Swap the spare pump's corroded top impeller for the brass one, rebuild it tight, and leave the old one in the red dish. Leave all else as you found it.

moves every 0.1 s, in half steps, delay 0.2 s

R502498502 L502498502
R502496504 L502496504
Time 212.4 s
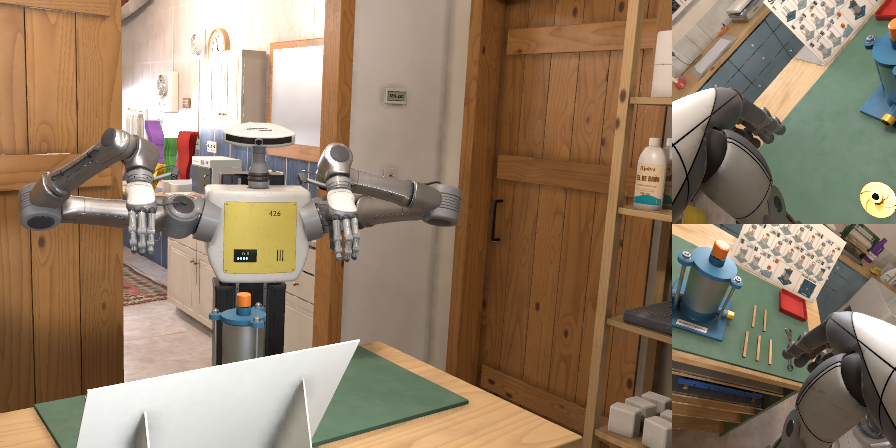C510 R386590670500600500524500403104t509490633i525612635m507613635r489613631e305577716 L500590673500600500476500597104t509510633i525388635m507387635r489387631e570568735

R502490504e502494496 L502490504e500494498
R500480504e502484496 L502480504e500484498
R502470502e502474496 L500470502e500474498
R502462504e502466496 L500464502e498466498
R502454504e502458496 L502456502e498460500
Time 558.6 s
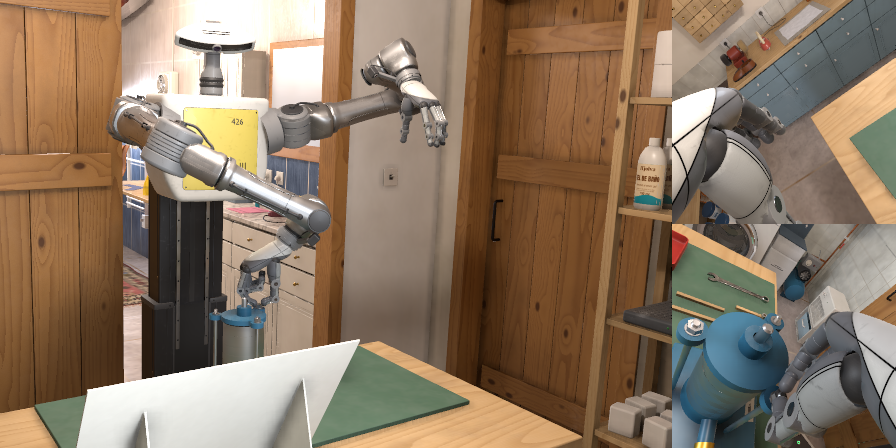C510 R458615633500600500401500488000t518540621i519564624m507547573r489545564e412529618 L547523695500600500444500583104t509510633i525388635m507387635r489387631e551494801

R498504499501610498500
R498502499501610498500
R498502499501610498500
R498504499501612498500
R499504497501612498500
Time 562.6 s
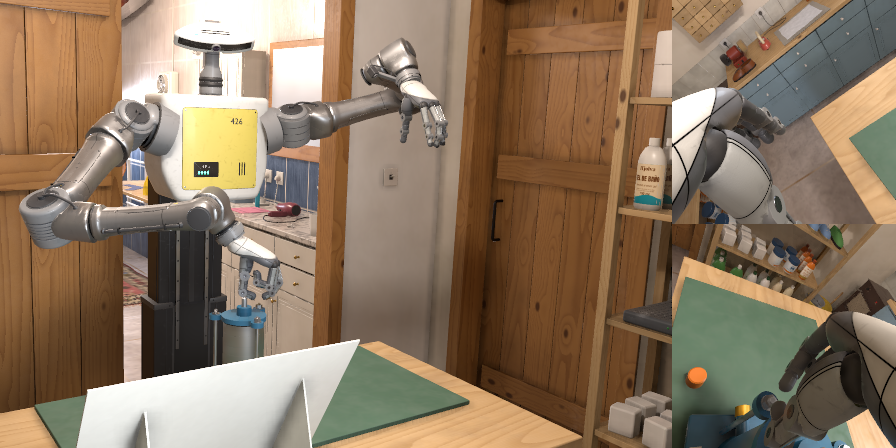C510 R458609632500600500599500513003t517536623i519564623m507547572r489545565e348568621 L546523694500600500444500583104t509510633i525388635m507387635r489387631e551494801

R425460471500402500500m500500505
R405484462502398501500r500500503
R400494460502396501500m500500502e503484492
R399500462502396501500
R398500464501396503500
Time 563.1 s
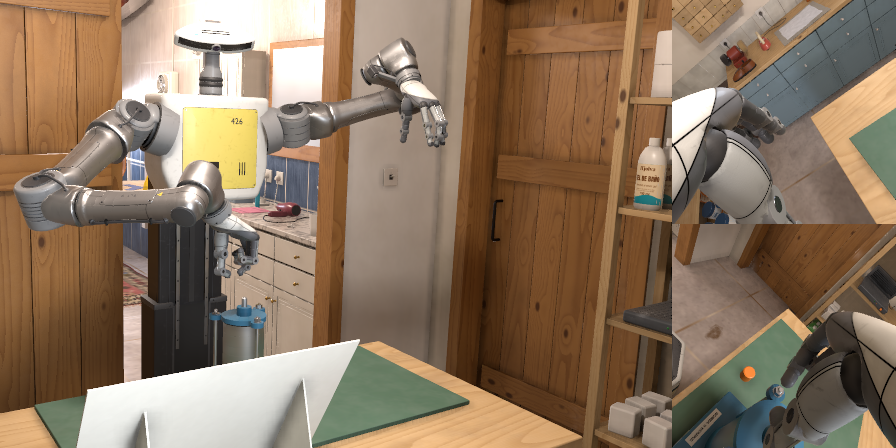C510 R442597626501600499560501580011t517531623i518570624m507547579r489544571e348559616 L546523695500600500444500583104t509510633i525388635m507387635r489387631e551494801

R400504465501396504500e508442477
R403510463501394504500e506410470
R406526465499394504500e511398470
R412546467499396504500e515400476
R425568473499398504500e528430482
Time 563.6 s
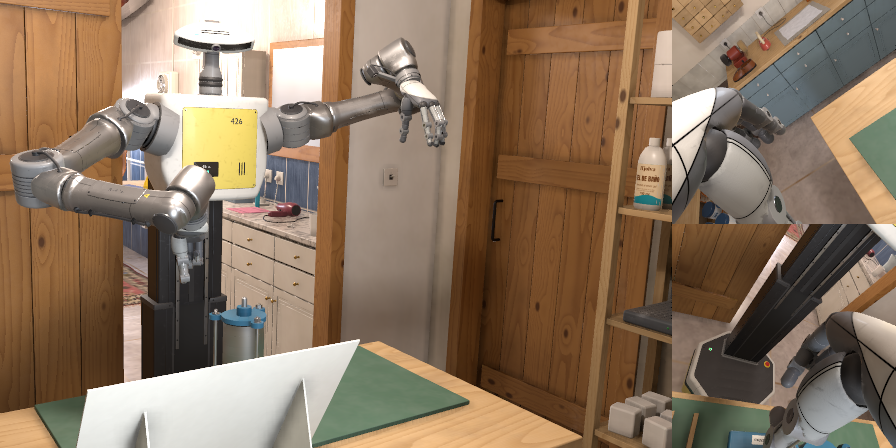C510 R417599616502600500470500595011t516531623i518570624m507547580r489544571e347547612 L546523695500600500444500583104t509510633i525388635m507387635r489387631e551494801

R440580479499398504500e532458488
R452592485499396502500e534494493
R460596486499396502500e529514497
R464598489499396502500e523522500
R465596490497398501500
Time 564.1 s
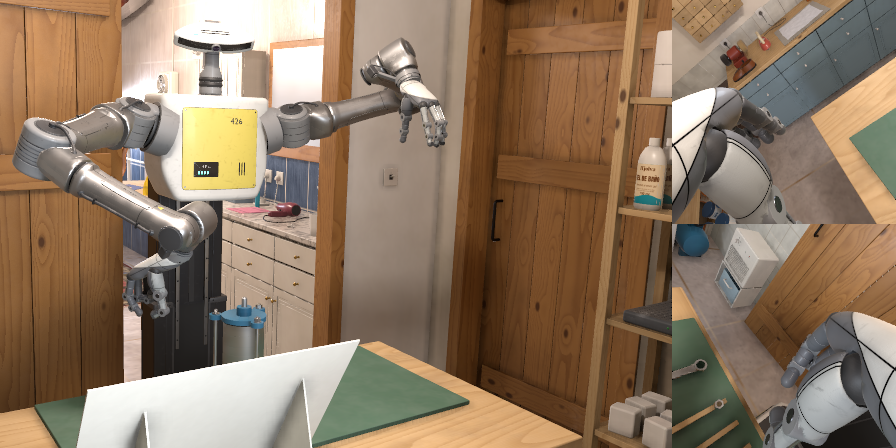C510 R401619610501600501406501534011t516531623i518570624m507547580r489544571e351532608 L546523695500600500444500583104t509510633i525388635m507387635r489387631e551494801

R467590491497404501500
R471578492498418499500
R479558495498438499500
R486538497498458499500
R494518500
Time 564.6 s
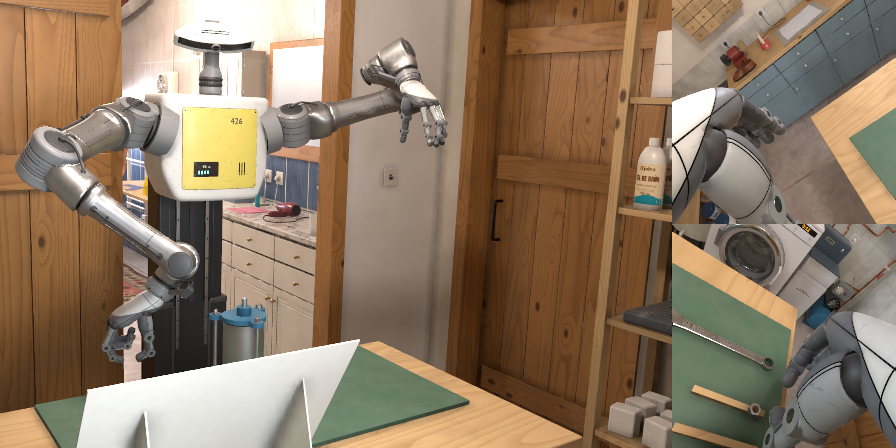C510 R393642607500600501411500455011t516531623i518570624m507547580r489544571e353537609 L546523695500600500444500583104t509510633i525388635m507387635r489387631e551494801

R497506503500494500500
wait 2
R497498501
hold
R497508501498496499500t500502499i500498499
R497524501498488499500t500505498i500495498m500500498r500500499
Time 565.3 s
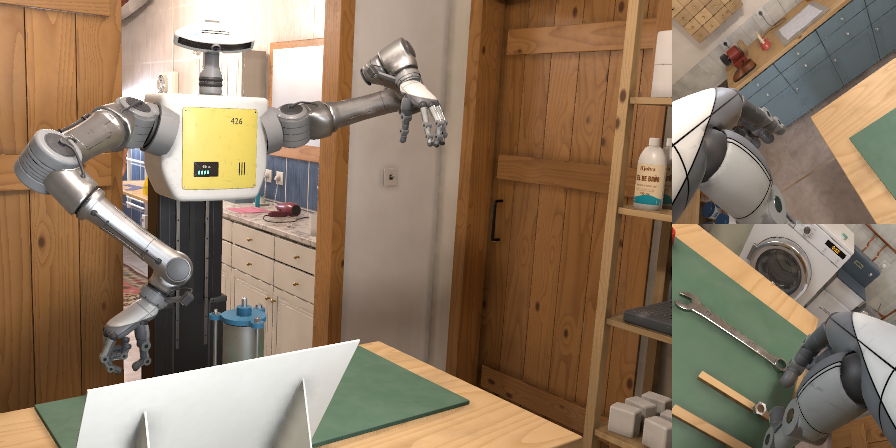C510 R392645607500600500418500443011t516531623i518570624m507547580r489544571e353538609 L546523695500600500444500583104t509510633i525388635m507387635r489387631e551494801

R497536501500484500500t500502499i500498499m499500500r500499500
R499540502500484500500t500504499i500496499m500500499r500500499
R500534500500488500500t500499501i500501501m500500501r500500501
R500524500
R497514501
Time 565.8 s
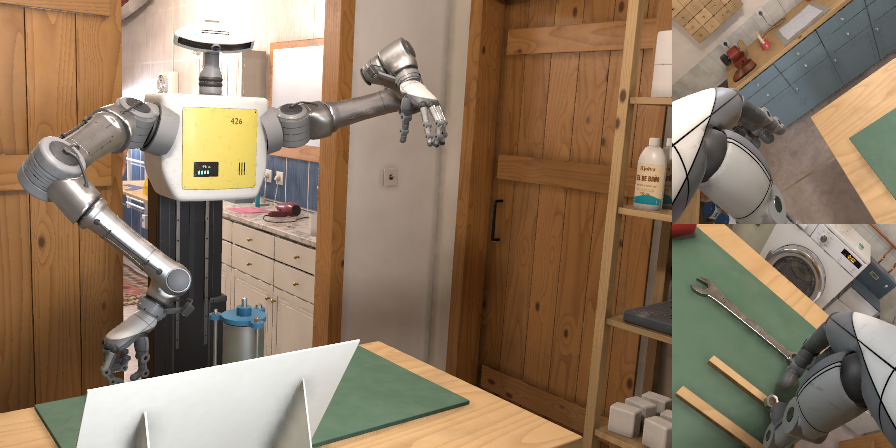C510 R392653606500600500424500435005t517535621i518566623m507546579r489543571e354542610 L546523695500600500444500583104t509510633i525388635m507387635r489387631e551494801

R496510501
R497508501
hold
hold
hold
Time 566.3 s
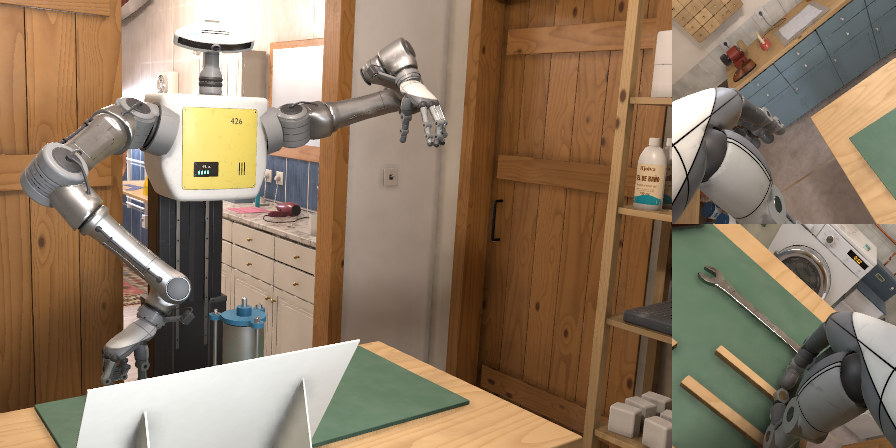C510 R392657606500600500425500434007t517534622i518568624m507547580r489543572e355545610 L546523695500600500444500583104t509510633i525388635m507387635r489387631e551494801

hold
hold
R499498502
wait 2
Rt500503500i500497500
Rt501505500i500495500
hold
Rt501505500i501495500
Rt500501499i500499499
Rt500504499i501496498m500500499r500500498
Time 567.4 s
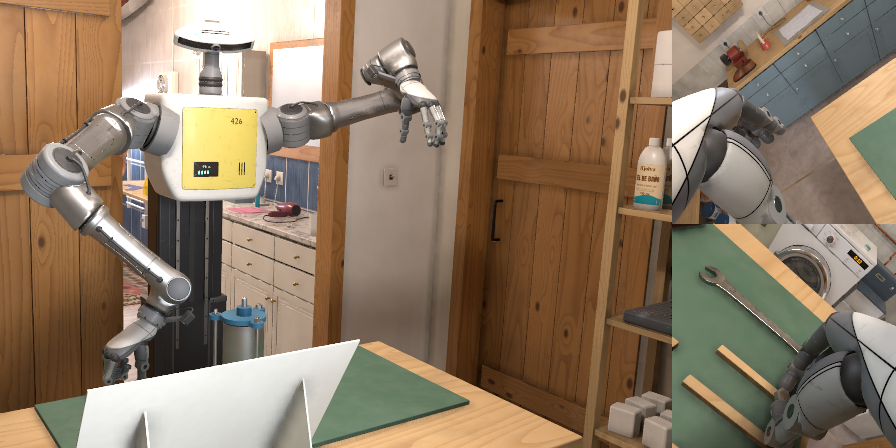C510 R392657606500600500425500434002t518538622i518564624m507547580r489543572e355545610 L546523695500600500444500583104t509510633i525388635m507387635r489387631e551494801

Rt500506497i501493496m500500496r500500497
Rt500507498r500500497
R497496501t500507498i501493497m500500496r500500497
R499494502t500507498m500500497r500500497
R501482503498496499500t500507498m500500497r500500497
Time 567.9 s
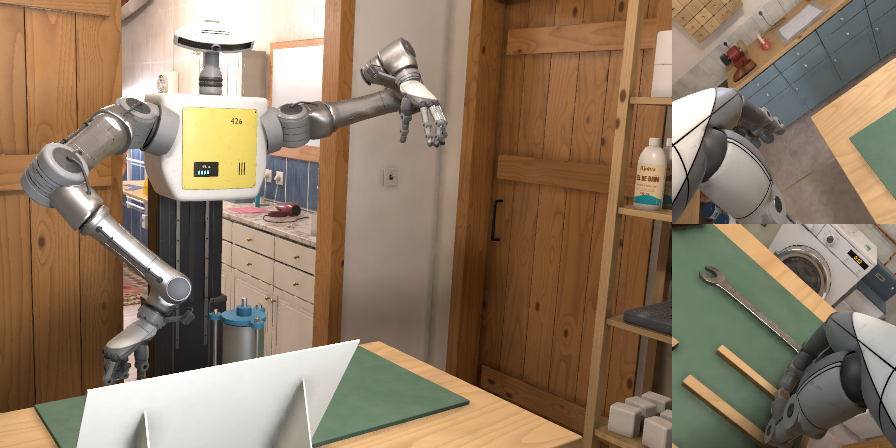C510 R392657606500600500425500434000t518538622i519563623m507547576r489543569e355545610 L546523695500600500444500583104t509510633i525388635m507387635r489387631e551494801

R503462503498488499500t500507498m500500497r500500497
R509438503500472500500
R519418507502452501500t500507498m500500497r500501497
R526404509500436500500
R530398511500428500500t500507498m500501497r500501497
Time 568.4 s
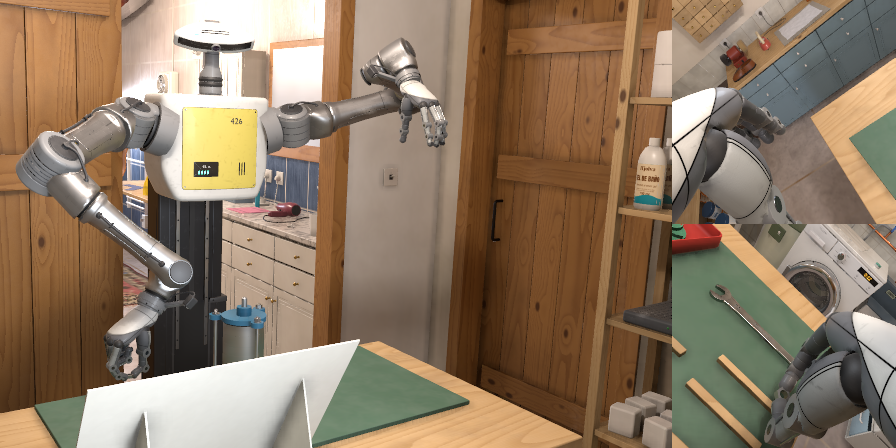C510 R394647607500600500436500423000t518539622i519563623m507547572r489544564e354539609 L546523694500600500444500583104t509510633i525388635m507387635r489387631e551494801

R533394509500426500500
R531394509500428500500e463400508
R533396509500428500500t500507497m500501499r500502499e457398514
R536398513502426501500e456400523
R550408515502426501500
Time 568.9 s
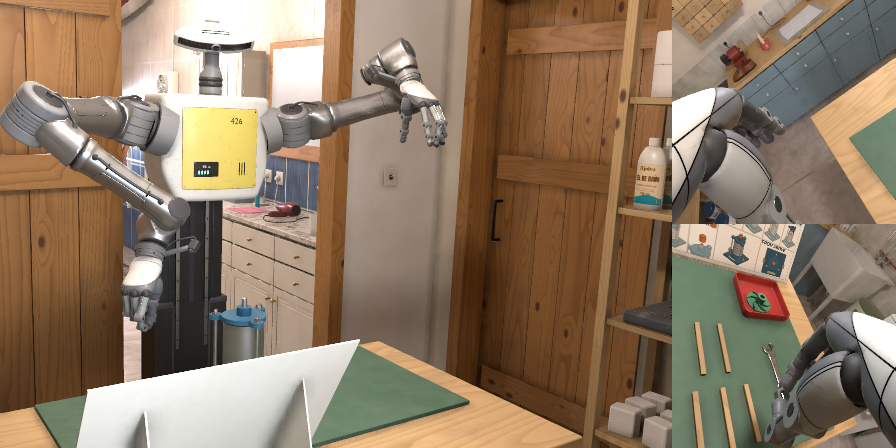C510 R402623609500600499488499401000t518539622i519563623m507548569r489545561e346515609 L546523695500600500444500583104t509510633i525388635m507387635r489387631e551494801

R567424520501428498500
R588446522501428498500
R599472525503426499500
R599496525503430499500e565480489
R588514521501434498500
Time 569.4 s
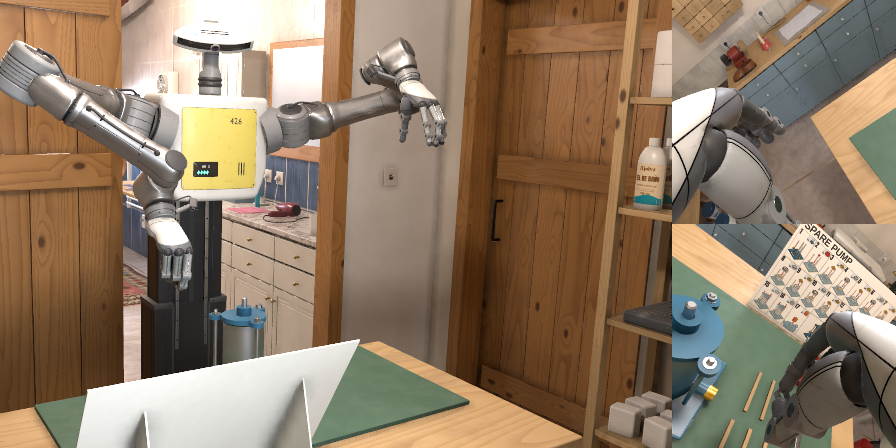C510 R420601614499600499558500418001t518539621i519563623m507548568r489547560e341495613 L546523695500600500444500583104t509510633i525388635m507387635r489387631e551494801

R562526516501446498500
R528536510503460499500
R505532504503476497500
hold
R497504501501498498500t500506498
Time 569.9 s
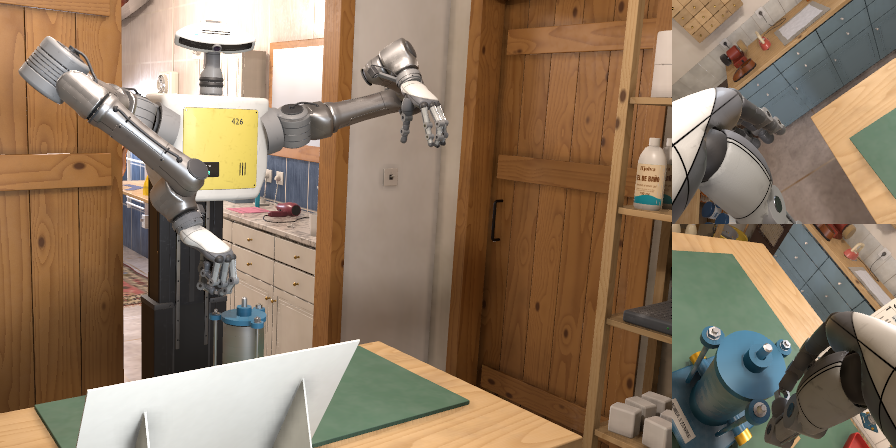C510 R436605618499600499589501454001t518539621i519563623m507548568r489547560e356493611 L547523694500600500444500583104t509510633i525388635m507387635r489387631e551494801

hold
hold
hold
R501514496
R502526494
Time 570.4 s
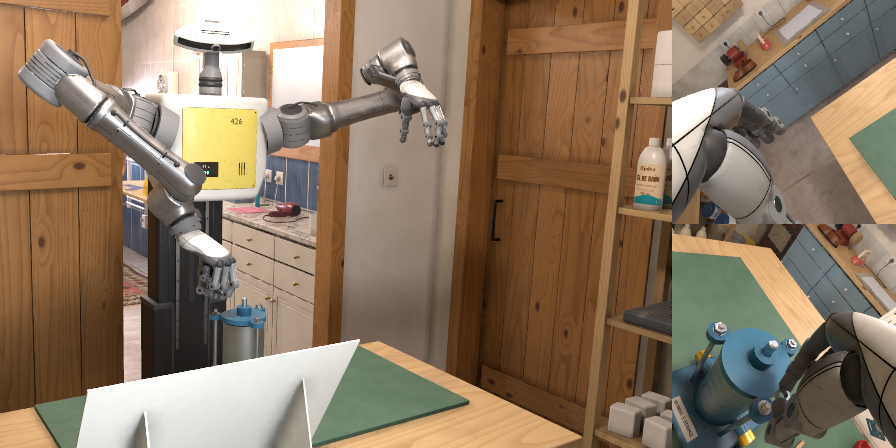C510 R437608618500600500591500458001t518539622i519563623m507548568r489547560e356494610 L546523695500600500444500583104t509510633i525388635m507387635r489387631e551494801

R499526496
R499518497
R497512501
R497508503
hold
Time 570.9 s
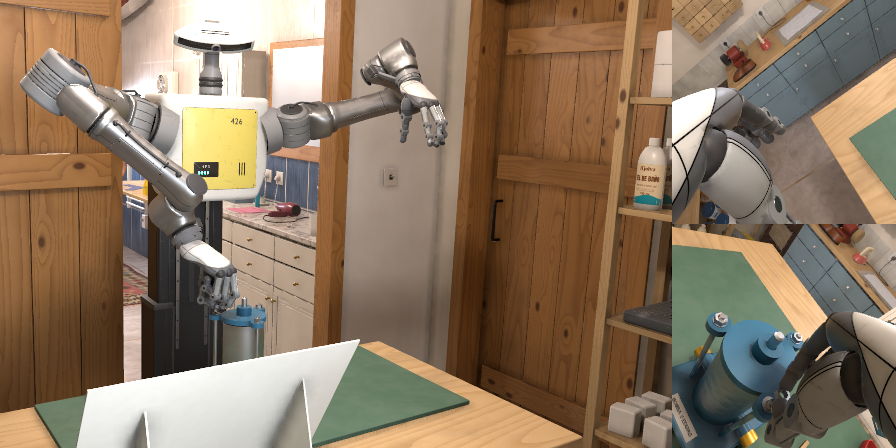C510 R437613616500600500591500458001t518539622i519563623m507548568r489547560e357499609 L546523694500600500444500583104t509510633i525388635m507387635r489387631e551494801

hold
hold
R497502503
R494502504
R494504504t500506499i502492496
R495508502t500505499
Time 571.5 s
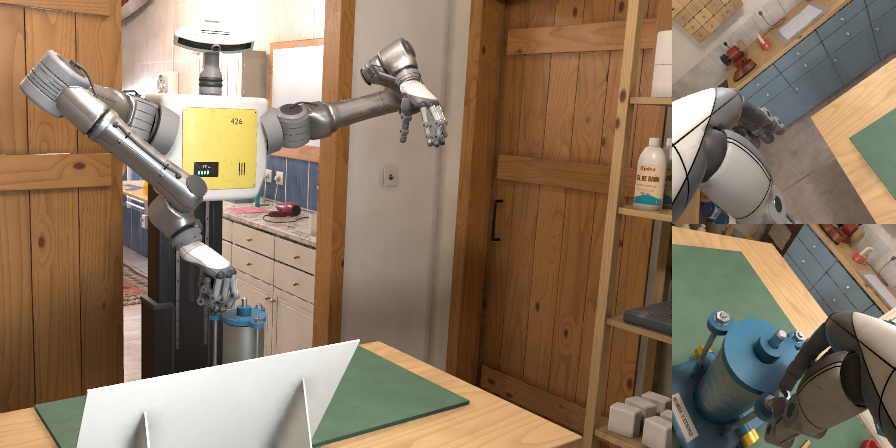C510 R437613617500600500591500458000t518539621i519563623m507548568r489547560e357500609 L546523695500600500444500583104t509510633i525388635m507387635r489387631e551494801

R497508501t500506499
R497506501
R497506501500504500500
R497506501500510500500
R497504501500526500500
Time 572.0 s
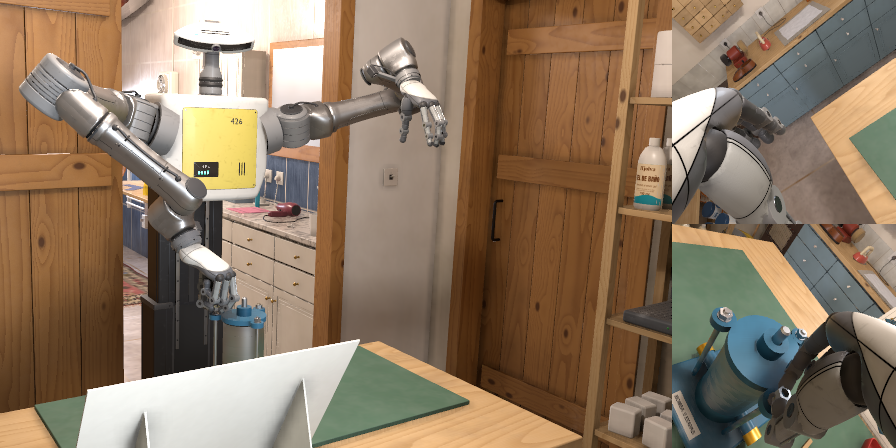C510 R437615617500600500590500457001t518539622i520563623m507548568r489547560e357501609 L546523695500600500444500583104t509510633i525388635m507387635r489387631e551494801

R497504501500544500500t500507498i500494498e508532494
R497502503500574500500
R496500505498600499500t500507498i500497500e548556489
R498500506498614499500t500507498
R500500506498616499500t500506498
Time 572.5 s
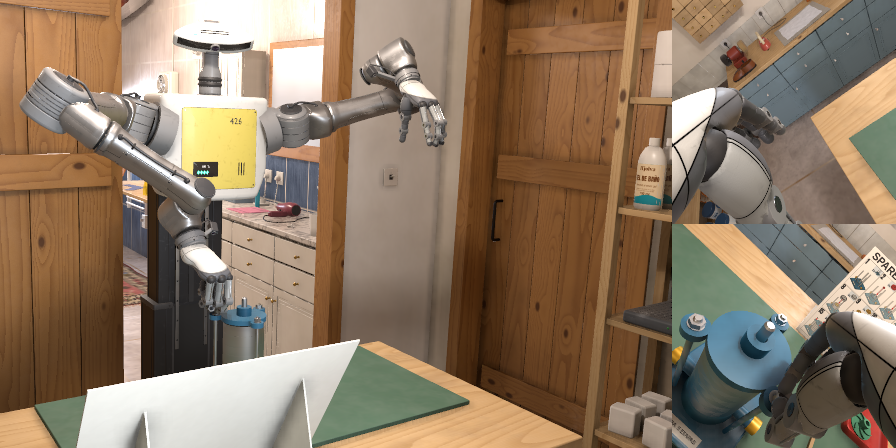C510 R436616617500600501565501424000t518540621i520559621m507548568r489547560e358508607 L546523695500600500444500583104t509510633i525388635m507387635r489387631e551494801

R502500507499618502500t500507498i500496498
R502500505499616502500t500507498
R502500505499616502500t500507498i501496498e577554510
R502500505499618502500t500507498e580530513
R502500505501618503500t500507498i501495498e576504514
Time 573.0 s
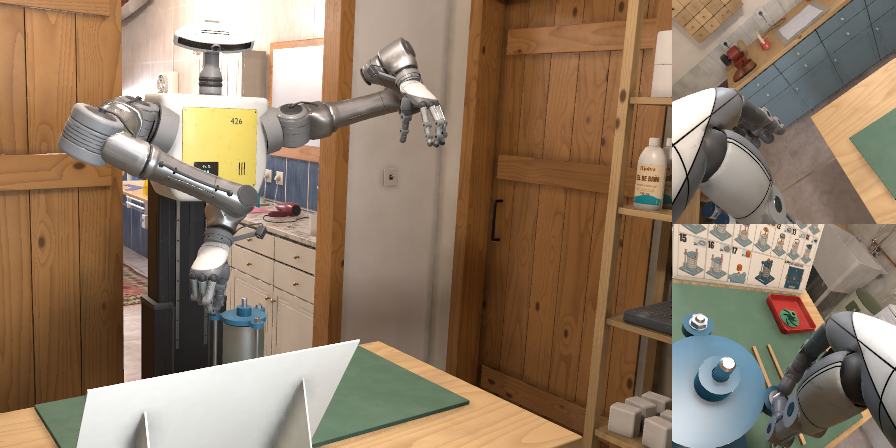C510 R436616618502600500468501405000t518540622i519559622m507548568r489547560e375523607 L546523695500600500444500583104t509510633i525388635m507387635r489387631e551494801

R503500503501618503500e562494511
R501500503501616503500e542500508
R501500503500616500500e515518505
R502500501500616500500t500506499
R501500503503616499500t500505498
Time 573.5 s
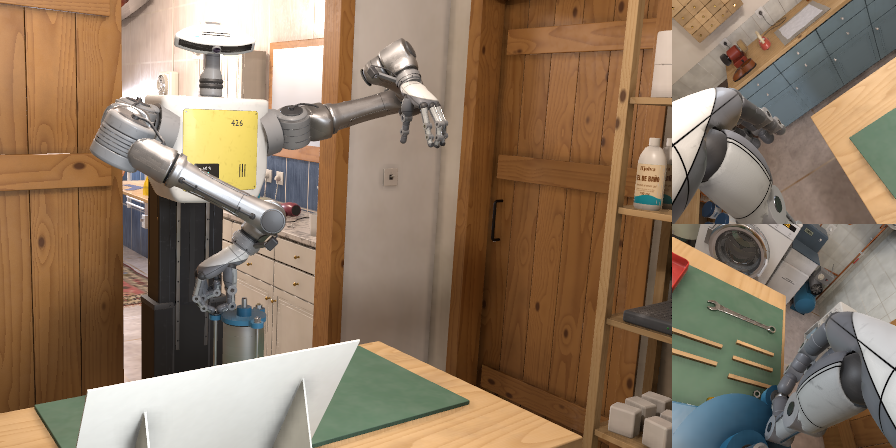C510 R437616619500600500402500481000t518541622i520560622m507548568r489547560e390526609 L547523695500600500444500583104t509510633i525388635m507387635r489387631e551495801

R501502504503616499500t500505499
R501502503501618498500t500505498e449534495
R502500501501618498500t500505498i501494497
R501500498501618498500t500505498
R499500496501616498500t500506498e408534501
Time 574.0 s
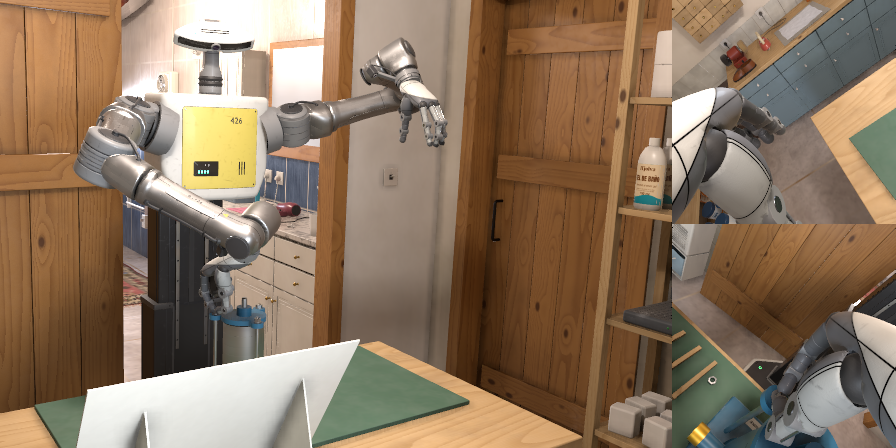C510 R437616619500600499435501576000t518541622i520560622m507548568r489547560e381534609 L546523695500600500444500583104t509510633i525388635m507387635r489387631e550494802

R498500495501616498500t500505498i501494497
R495500496501618498500t500505498
R494500498501618496500t499505499
R492500497501618496500t499505499
R490498499501608496500t499505499
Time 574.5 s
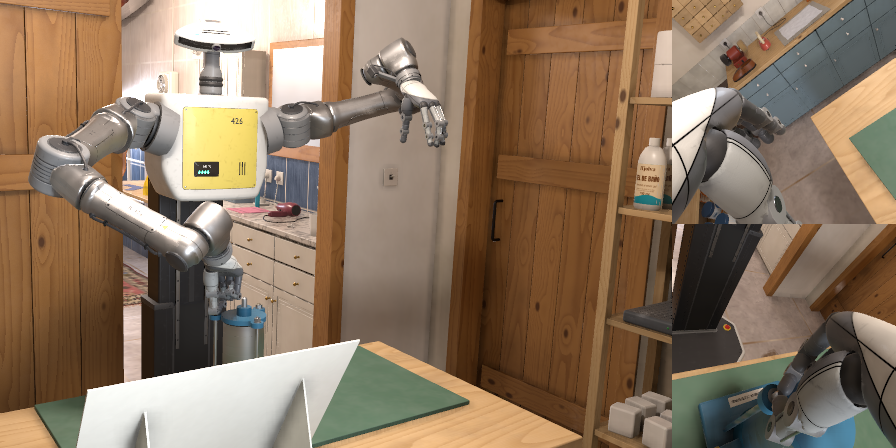C510 R438616618499600499533501594000t518541621i520559622m507548568r489547560e358540609 L547523695500600500444500583104t509510633i525388635m507387635r489387631e550494802

R490498503501570496500t499505499
R494500504501528496500t499505499
R496500505t499505498
R496500505t499505498i501494497
R499498502500500500500t499505498
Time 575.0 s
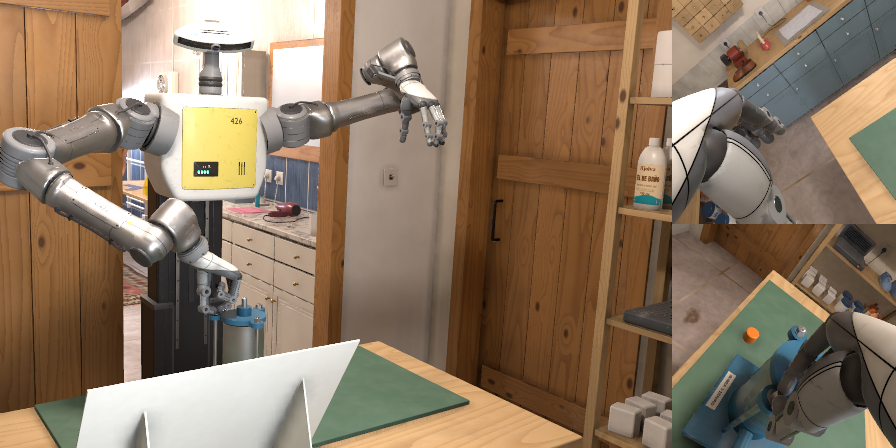C510 R438615617500600500582500557000t518541622i520559622m507548568r489547560e340537612 L546523695500600500444500583104t509510633i525388635m507387635r489387631e550494801

Rt499505499
R497498503t499505499
Rt499505499
R497498501t499506498
Rt499506498i501494497
Rt499506498
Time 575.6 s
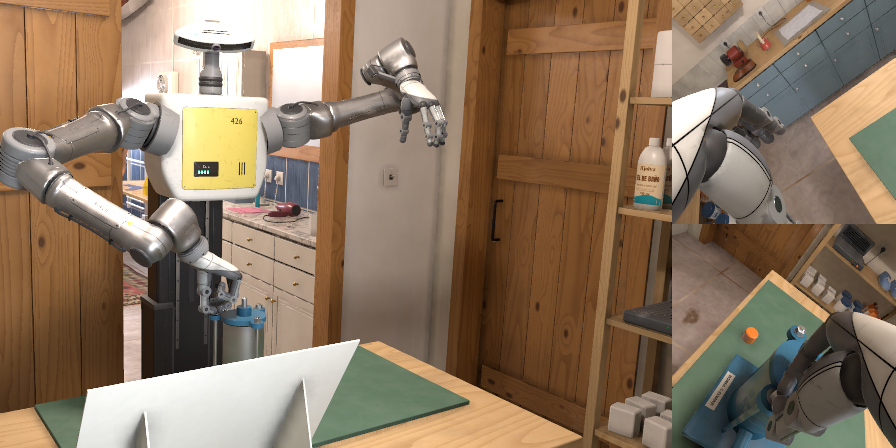C510 R438615617500600500582500557000t518541622i520558622m507548568r489547560e340537612 L546523695500600500444500583104t509510633i525388635m507387635r489387631e550494801

Rt499505498
Rt499505498
Rt499505498
Rt499505498
Rt499505498
Rt499505498
R497498503500492500500t499503499i500496498
R495500507498478499500t500501500i500499500
R495502507498454499500t500499500i500501500
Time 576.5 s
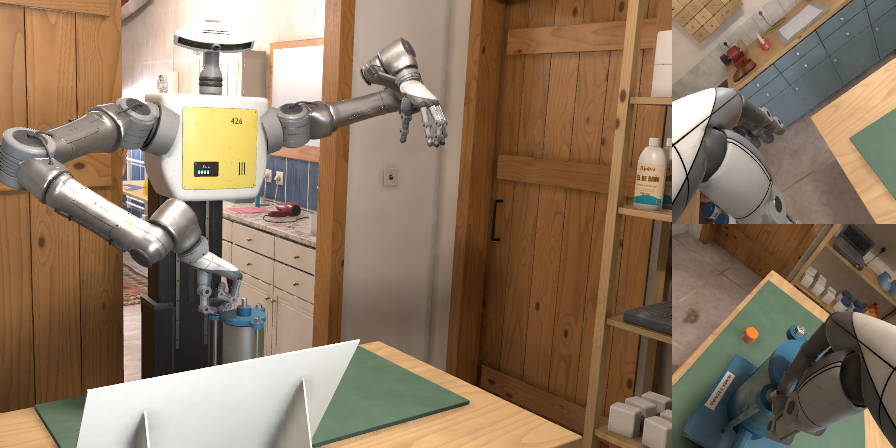C510 R438615617500600500582500557000t518542622i520558622m507548568r489547560e340537612 L546523694500600500444500583104t509510633i525388635m507387635r489387631e551494801

R495502507500422500500
R496502505500400500500t500499500i500500499
R498500506500392500500t500498500i500500499
R499500504499390502500t499495500i500503499
R497500503499390502500t499492501i500506501m500499505r500498505
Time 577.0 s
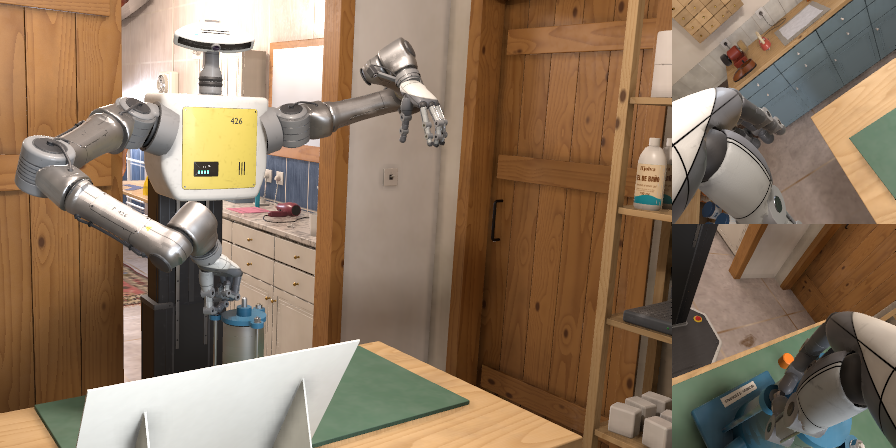C510 R438615618501600500535500594000t518540622i519561622m507548568r489547560e351540610 L546523695500600500444500583104t509510633i525388635m507387635r489387631e551494801

R497500503499390502500t499492501i499508501m500498508
R499498504499390502500t499496501i499505502m500499509r500499506
R499496504497390503500m500500507r500499506
R497494503497390503500t500502500i500500501m499500505r500499506
R497496503497390501500t500505499i500496499m500500501r500499502
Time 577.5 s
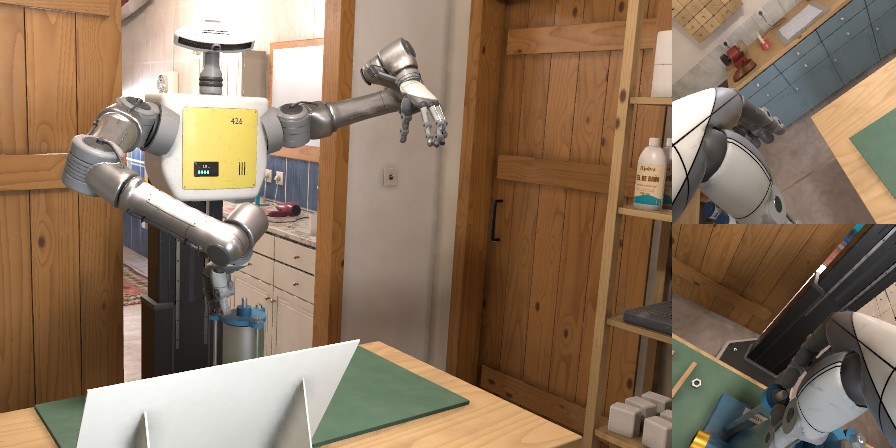C510 R437616618501600501441500581009t517533622i518568623m507547576r489545566e375539609 L546523695500600500444500583104t509510633i525388635m507387635r489387631e551494801

R497496503499390502500t501508497i501492497m500500496r500500497
R496496501499392502500t500499500i500499500m500500501r500500501
R497496501497390501500
R496498501497390501500t498493502i499504502m500500502e521454501
R497498501497390501500t499492502m500501501
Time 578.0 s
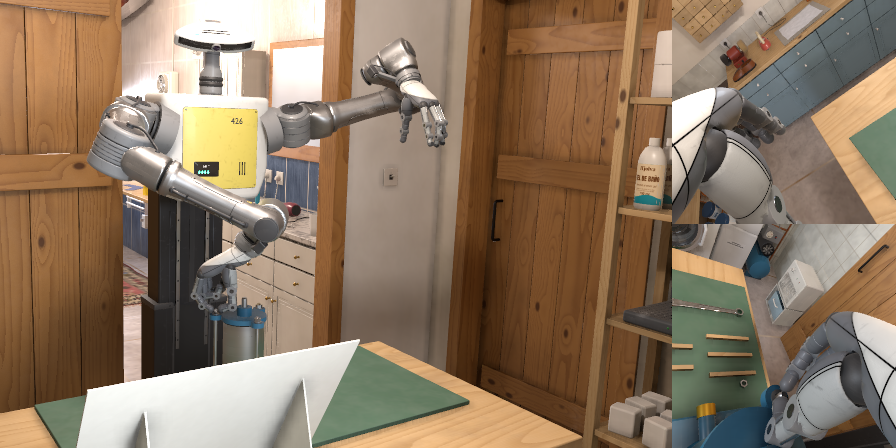C510 R437615619501600501400501497000t518539621i519565622m507546578r489544569e388530609 L546523695500600500444500583104t509510633i525388635m507387635r489387631e550494801

R496500501499390502500t500498501
R496500501500392500500
R496500499500392500500
R496500499498392499500t500501500
R496500499498392499500e457450495
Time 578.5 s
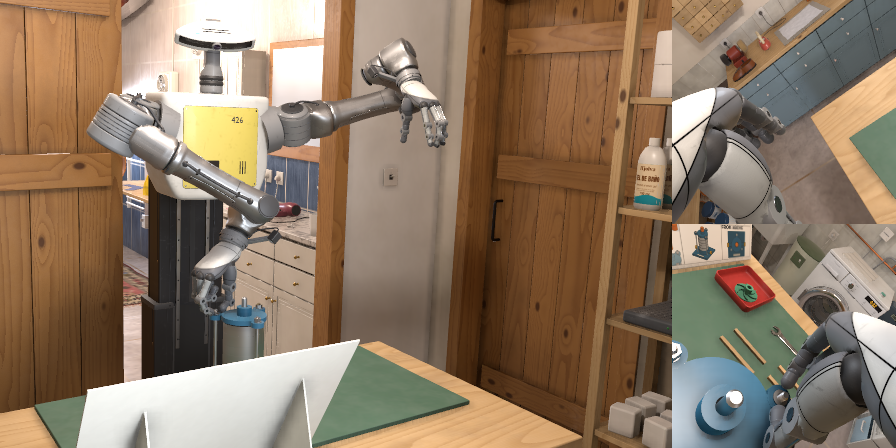C510 R437616618500600500448500415009t517533623i518568624m507547580r489544571e388518609 L547523695500600500444500583104t509510633i525388635m507387635r489387631e550493802

R496498501501392498500
R496496501501392498500
R496496499501392498500e432446501
R496498499501392498500e430456505
R498498499503392499500t500501499e416476504
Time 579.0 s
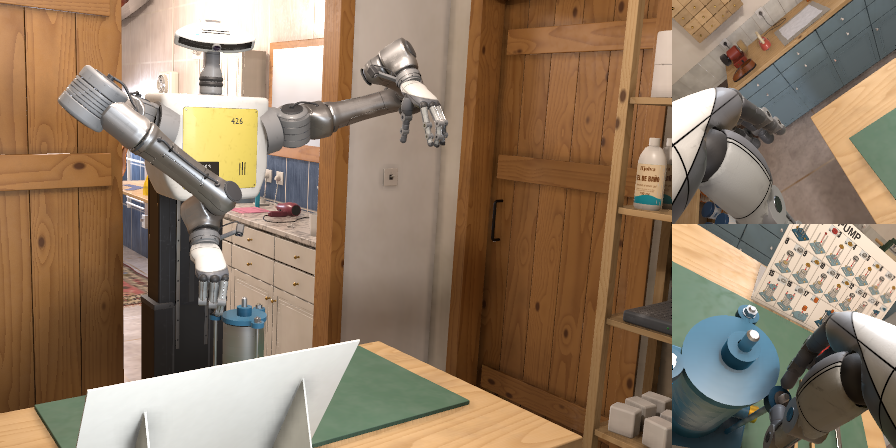C510 R437616618499600500542500409008t517533623i518568624m507547580r489544571e376506607 L547523695500600500444500583104t509510633i525388635m507387635r489387631e551494801

R498498499503412499500e431492503
R498498499501452498500
hold
hold
R499500504501500498500
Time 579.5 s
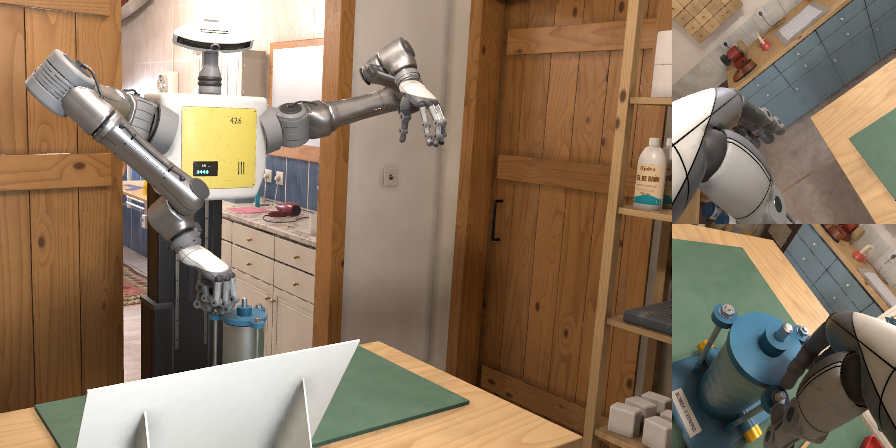C510 R436616617499600499591500458007t517534622i518568623m507547580r489544571e360499608 L546523694500600500444500583104t509510633i525388635m507387635r489387631e551494801

hold
R497500501
R498490499t500497500i500503500e497498501
R498470499e490486505
R497446501500504500500e480466510
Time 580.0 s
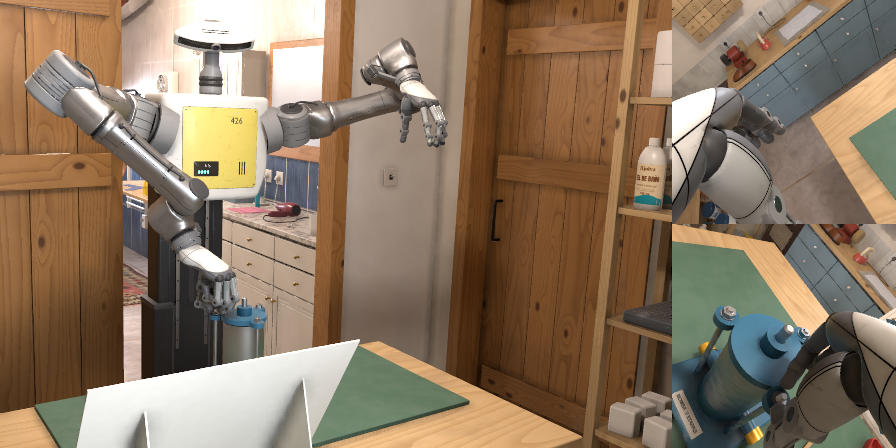C510 R437615618500600500591500458007t517534622i518568624m507547580r489544571e359499608 L546523695500600500444500583104t509510633i525388635m507387635r489387631e551494801

R497422503500510500500
R476422502502516501500
R443440499502522501500
R415474495500524500500
R401510493500526500500
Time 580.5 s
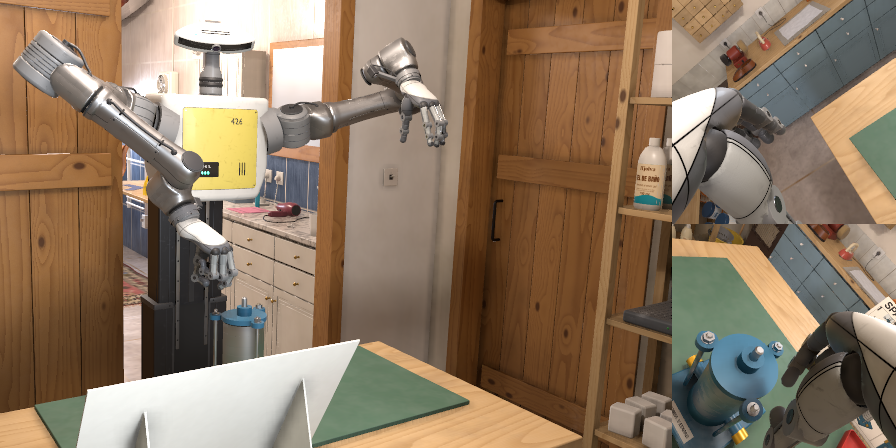C510 R434600617500600500587500450011t517531622i518571624m507547580r489544571e353490612 L547523695500600500444500583104t509510633i525388635m507387635r489387631e551494801

R413546495502526501500
R448578497502526501500e490564486
R479598499499526502500e525584471
R497604501497524501500e541592468
R501606503498524499500
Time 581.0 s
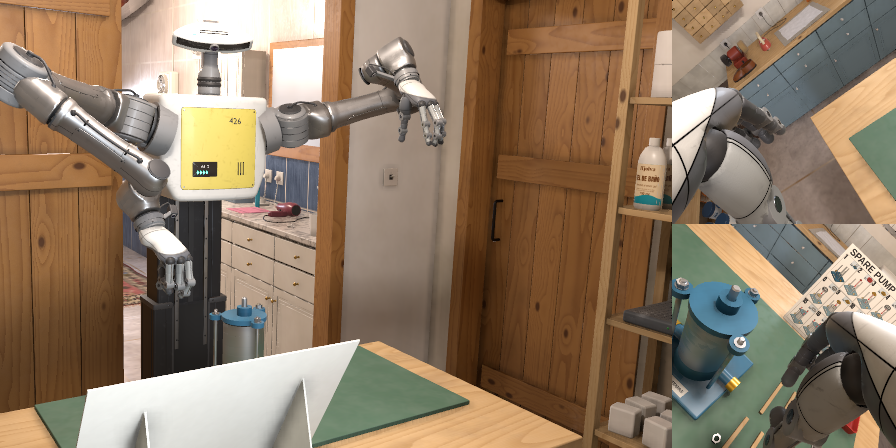C510 R415609616500600501573500432012t517531622i518571624m507547580r489544571e335496615 L546522695500600500444500583104t509510633i525388635m507387635r489387631e551494801

R499606504498526499500
R496598505498524499500
R497586503498522499500
R499570502498516499500
R502550501498512499500e498564506
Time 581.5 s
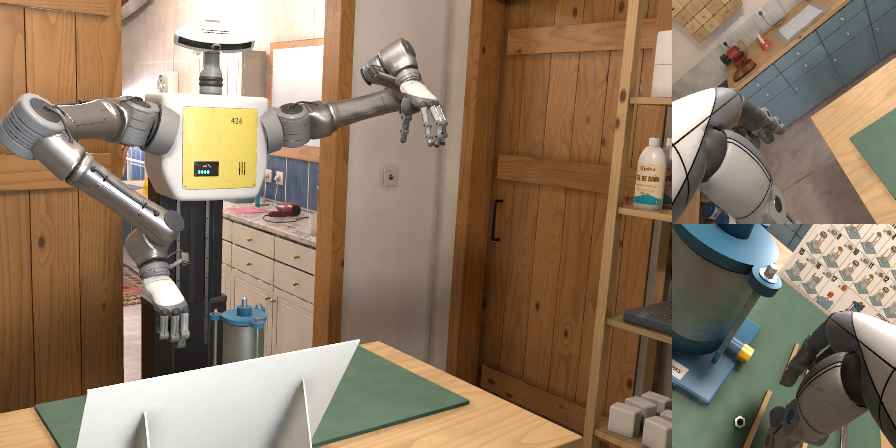C510 R415636616500600501557501418012t517531622i518571624m507547580r489544571e344521609 L546523695500600500444500583104t509510633i525388635m507387635r489387631e551494801

R501528503e481552510
R497512503500504500500e485528507
hold
hold
hold
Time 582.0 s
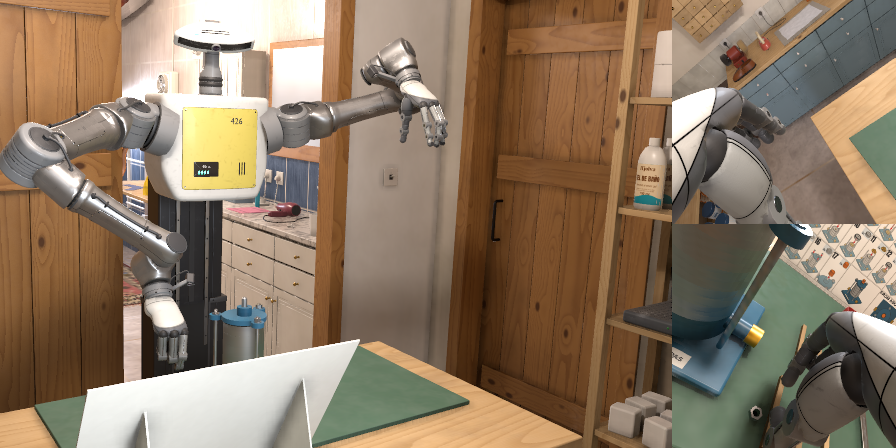C510 R415646616500600500550500413012t517531622i518571624m507547580r489544571e344535610 L546523694500600500444500583104t509510633i525388635m507387635r489387631e551494801

R504514508500494500500e444560527
R501530509500488500500e399610558
R490540505498488499500e397622574
R490540499497488497500e423604573
R494536500e449582560
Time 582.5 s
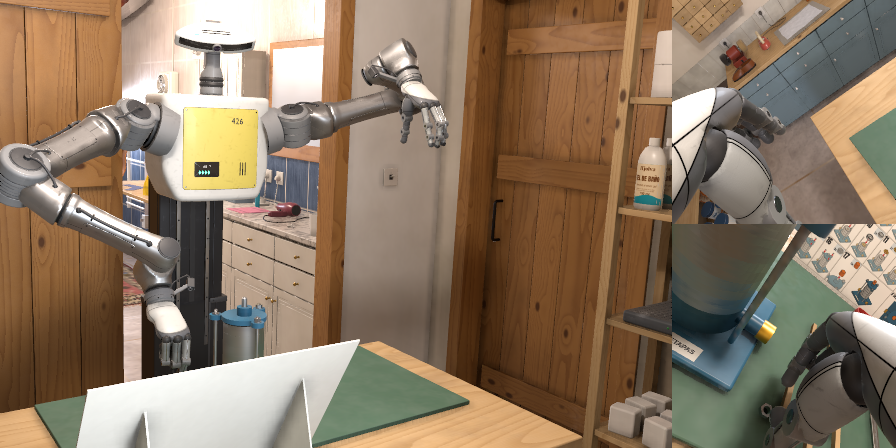C510 R415650617499600501554501416012t517531622i518571624m507547580r489544571e334546616 L547523695500600500444500583104t509510633i525388635m506387635r489387631e551494801

R498526499499496497500e469558544
R502516501e482542534
R500512500e486534527
R497508501e491522518
R497504503e497512509
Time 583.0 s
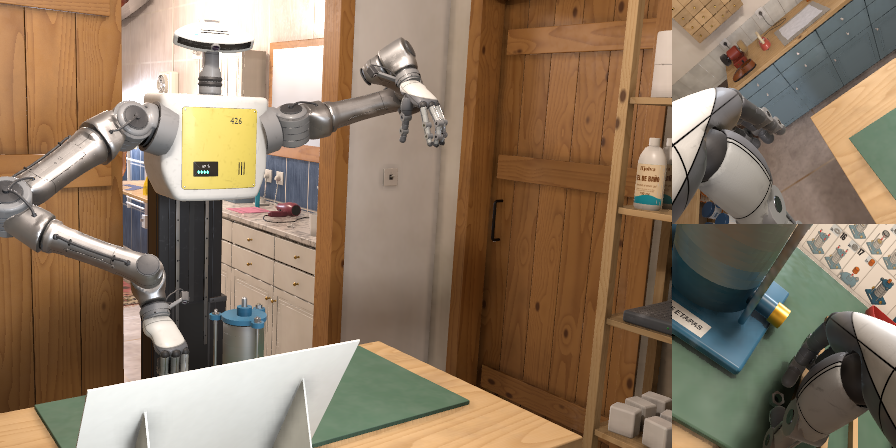C510 R415657617500600500558500419012t517531622i518571624m507547580r489544571e322565629 L546523694500600500444500583104t509510633i525388635m507387635r489387631e551494801

hold
hold
hold
Rt501503500i500496500
Rt501504500i500495500
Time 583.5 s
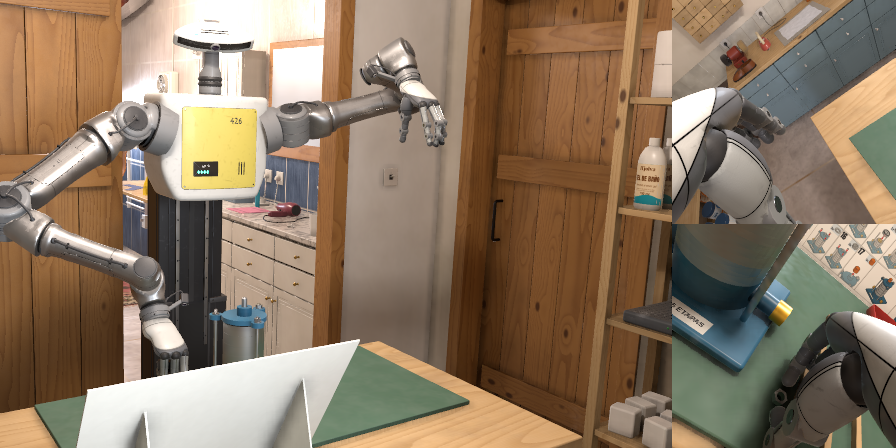C510 R415658617500600500558500419012t517531622i518571623m507547580r489544571e320568632 L546523695500600500444500583104t509510633i525388635m507387635r489387631e551494801

hold
Rt501504500i501495500
Rt501504500i501495500
Rt501504500
Rt500504500i500495500
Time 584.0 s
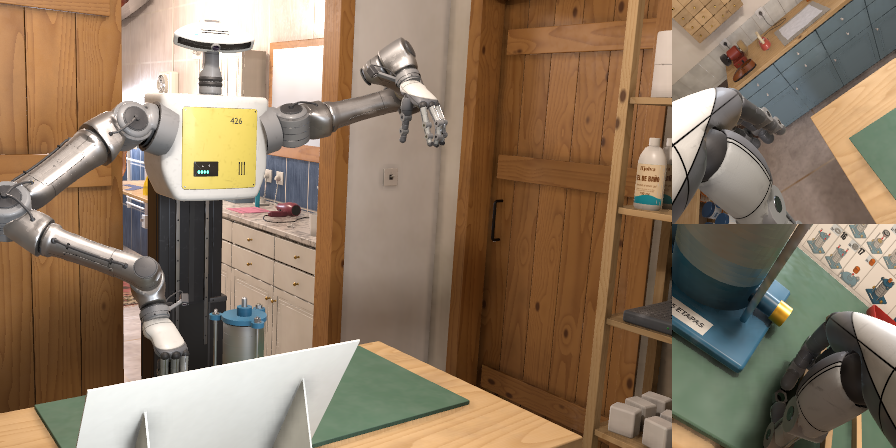C510 R415658617500600500558500419005t517536622i518567624m507547580r489544571e320568632 L546523695500600500444500583104t509510633i525388635m507387635r489387631e551494801

Rt500504500i500495500
Rt500501500i500498499
Rt500503499i501496498m500500498r500500498
Rt500504498i501495497m500500496r500500497
Rt500505499i501494498r500500497
Rm500500497r500500497
